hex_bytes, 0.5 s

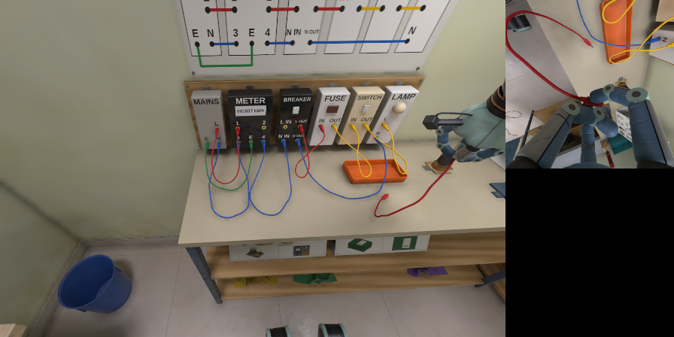R 444 307 330, 21 95 22, 65 -31 69, 18, tips 0 28 100, 11 3 132, -11 2 132. Base. Camera 535, 0 72 70, 100 0 0

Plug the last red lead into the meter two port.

B863419148238B55A9FAA800800800800800800800800800800800800
